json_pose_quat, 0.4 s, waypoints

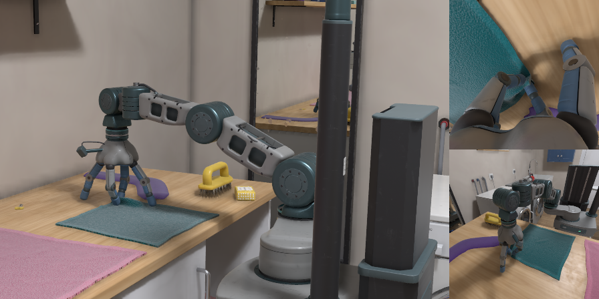R 618 -206 20, 0 0 -100, 15 -99 0, 3, tips 0 -8 158, 97 0 156, 0 13 158, -97 0 156. Camera -420 1443 515, 40 -90 -18, -91 -41 2
{"arm": {"position": [0.618, -0.206, 0.020], "rotation": [0.002, 0.997, 0.073, -0.001], "gripper": 0.003, "thumb": [0.000, -0.008, 0.158], "index": [0.097, 0.000, 0.156], "middle": [0.000, 0.013, 0.158], "ring": [-0.097, 0.000, 0.156]}}

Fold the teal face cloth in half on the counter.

{"arm": {"position": [0.619, -0.207, 0.017], "rotation": [-0.001, 0.997, 0.073, -0.002], "gripper": 0.000, "thumb": [0.000, 0.000, 0.153], "index": [0.098, 0.000, 0.156], "middle": [0.000, 0.002, 0.152], "ring": [-0.098, 0.000, 0.156]}}
